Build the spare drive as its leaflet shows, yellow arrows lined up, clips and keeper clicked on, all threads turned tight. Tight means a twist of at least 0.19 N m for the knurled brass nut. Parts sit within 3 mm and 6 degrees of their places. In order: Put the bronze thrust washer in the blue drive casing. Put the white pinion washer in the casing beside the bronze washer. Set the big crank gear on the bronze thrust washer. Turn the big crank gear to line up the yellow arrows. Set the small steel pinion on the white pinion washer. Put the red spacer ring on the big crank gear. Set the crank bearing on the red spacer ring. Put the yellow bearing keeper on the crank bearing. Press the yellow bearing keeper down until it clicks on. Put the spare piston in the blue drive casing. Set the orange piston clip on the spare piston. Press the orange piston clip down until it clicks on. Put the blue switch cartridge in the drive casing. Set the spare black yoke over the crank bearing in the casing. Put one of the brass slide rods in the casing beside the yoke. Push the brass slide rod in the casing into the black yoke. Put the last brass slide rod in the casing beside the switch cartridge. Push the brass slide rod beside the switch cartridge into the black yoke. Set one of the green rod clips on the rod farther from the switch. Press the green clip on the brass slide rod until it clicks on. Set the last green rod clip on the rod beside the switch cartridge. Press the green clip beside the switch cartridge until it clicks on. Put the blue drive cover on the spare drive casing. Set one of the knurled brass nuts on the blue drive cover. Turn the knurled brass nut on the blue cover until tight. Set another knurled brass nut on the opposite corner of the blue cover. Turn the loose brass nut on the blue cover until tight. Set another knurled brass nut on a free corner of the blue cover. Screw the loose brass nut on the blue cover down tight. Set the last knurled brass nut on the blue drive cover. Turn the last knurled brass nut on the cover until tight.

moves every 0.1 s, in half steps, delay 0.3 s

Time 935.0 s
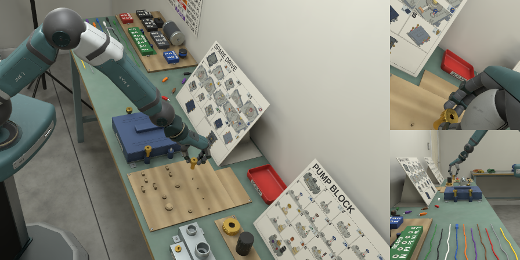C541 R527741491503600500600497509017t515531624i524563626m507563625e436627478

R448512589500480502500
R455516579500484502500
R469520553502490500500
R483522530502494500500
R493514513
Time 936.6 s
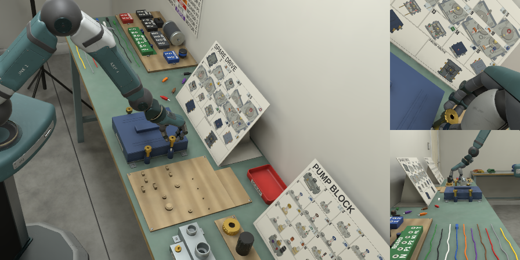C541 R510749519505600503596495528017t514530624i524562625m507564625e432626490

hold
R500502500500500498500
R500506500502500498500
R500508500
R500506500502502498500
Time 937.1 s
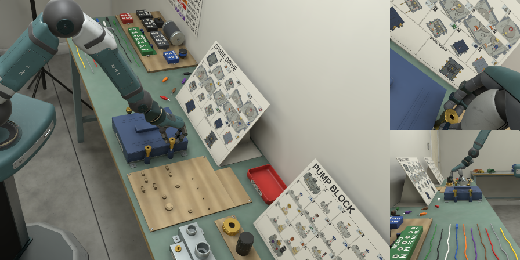C541 R510750519505600503596495528017t515531624i524562626m507564625e433627491

hold
R500500498500500500500
hold
hold
R500502500
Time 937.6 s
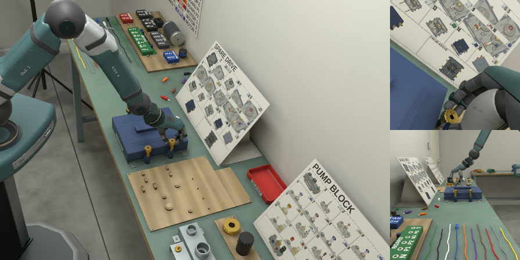C541 R510752519506600504596493527017t515531624i524562626m507564625e434628491

R500506500
R500508500t501509498
R500506500
R498504500
hold
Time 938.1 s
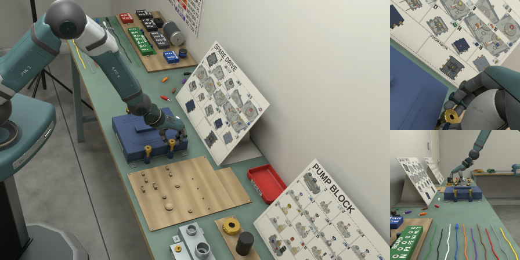C541 R510752519506600504596493527017t515531624i524562626m507564625e434628491

hold
Rt501506499i499497499m500496499
Rt500502500i500499500m500499500
R500502500t500499500i500501500m500501500
Rt500497500i500503500m500503500
Rt500496500i500504500m500504500
hold
Ri500503500
hold
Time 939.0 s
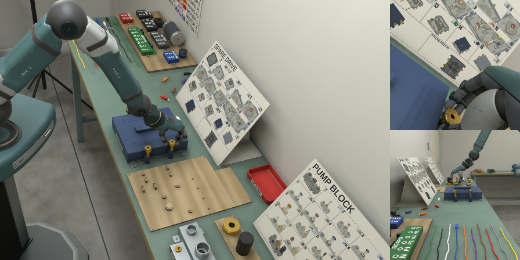C541 R510753519506600504596493527022t515528625i524565626m507566626e435629491

hold
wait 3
R502498500495496507500
R502496502489490513500
R504494504484486520500
R507494505480482524500
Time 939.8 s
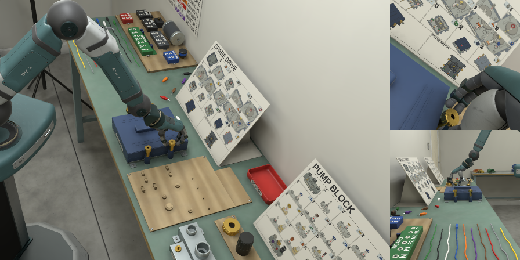C541 R510753519506600503596494528027t515526625i524569626m507569626e435629491

R507494505481480528500
R507494505481480528500
R507494505483480528500
R505496506483478528500
R505496506483478528500
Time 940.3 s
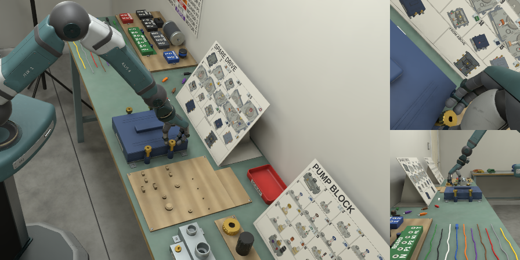C541 R511752519486598487590518540027t514526625i524569626m507569626e436630492

R506496503485478528500
R506496503487478527500
R504496504487478527500
R504498504488480525500
R502498504492486521500
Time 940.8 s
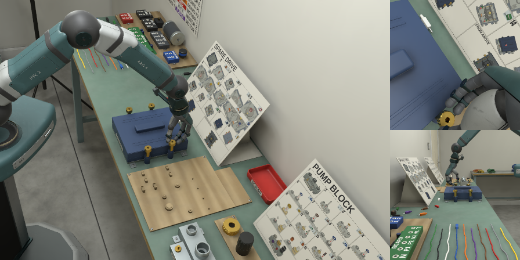C541 R512750520466588467570548553027t515526625i524569626m507569626e443639496

R500498502495492513500
hold
R500500500
hold
R500500500500494498500
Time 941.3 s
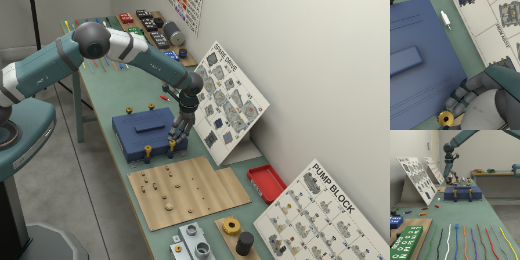C541 R512750520457579457556561557027t515526625i524569626m507569626e448646498

R493500507500464500500
R485500513500432500500
R477500512500414500500
R474500505500410500500
R471500495500410500500
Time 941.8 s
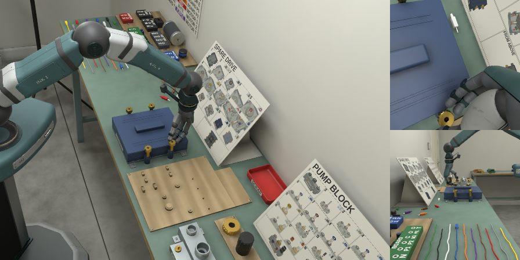C541 R511750521465580451545561565027t515526625i524569626m507569626e448646499

R477500488500418500500
R490502485500448500500
R507504485500490500500
R517504492500544500500
R518502500500584500500
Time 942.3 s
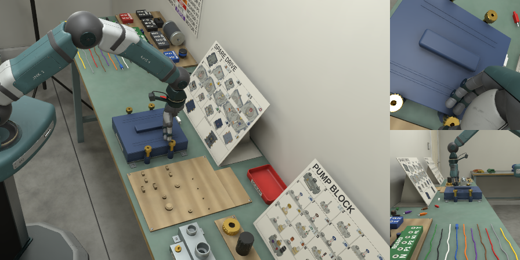C541 R507750520511580441486560579027t515526625i524569626m507569626e442640500

R518502500500606500500m499497499
R518502494500610500500
R515502489500610500500m499496499
R511500487500612500500
R507502485500612500500m499495500
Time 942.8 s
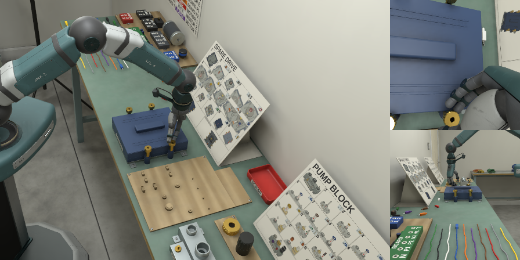C541 R509750520476580445532560573029t515526625i524569626m507571625e445643500

R500502484500612500500
R498500484500610500500m500494499
R496500484500610502500
R492502483500612502500i499498499
R489502485500612502500i499497499m500494498
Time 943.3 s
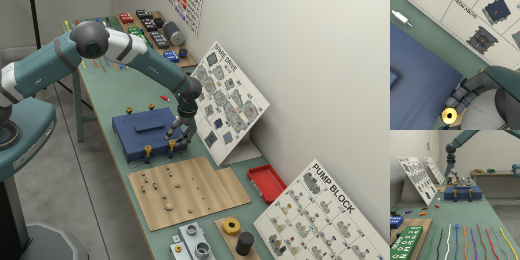C541 R511750519441580495580560507029t515526625i524570626m506570626e447643494

R485500487500610500500
R481500490500610502500i499496500
R477500494500612502500
R476500500500610502500i499494499
R477502510500610502500m500502501
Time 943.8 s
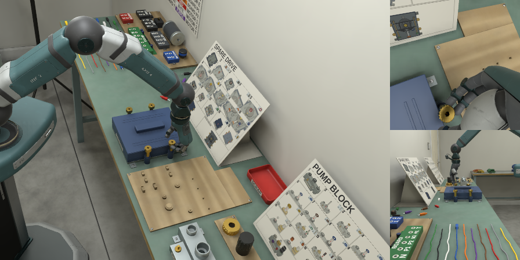C541 R510751518459580543556560443028t515526625i524571625m506568626e444638491

R480500518500610502500i499493499m500504501
R486500523500610502500i498493499
R495500529500610500500i498492499
R503502530500610500500i499491498
R511500527500602500500
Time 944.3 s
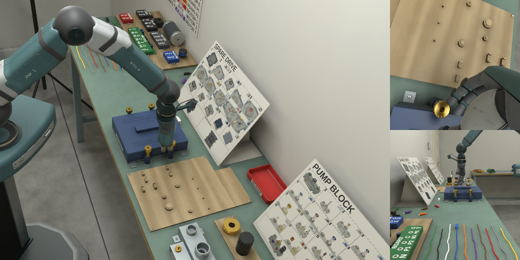C541 R507750520513580559484560422028t515526625i524571626m506567625e439632492

R512500519500566500500i500492498
R509500509500528500500
Ri500493499
R504498498
Ri500495499
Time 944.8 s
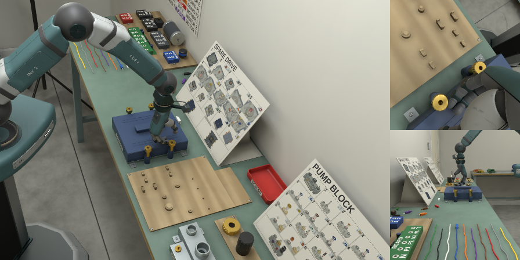C541 R509751525550580533433560456027t515526625i523568625m506568625e438633497

R496496502502498498500
R488496503502490498500
R485496489500452500500i501497499
R487498473500410500500i501503501
R496500462500390500500i500505501
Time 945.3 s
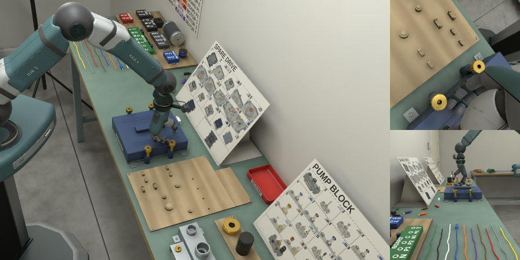C541 R508750525550580533434560456025t515526625i523564625m506568625e437633498

R504500461500384500500
R515500468500384500500i500503500
R526500475500386500500
R531500485500386500500
R532500495500384500500
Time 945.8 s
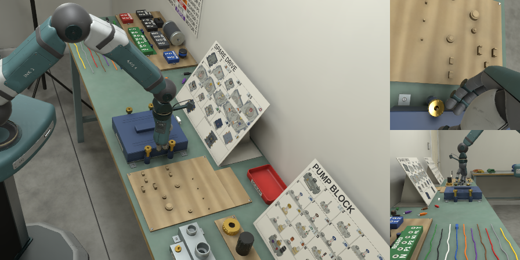C541 R506750518502580560497560420027t515526625i523568625m506568625e438632491

R531500505500384500500
R527500513500384500500
R522500520500386500500
R514498525500386500500
R505498528502384498500
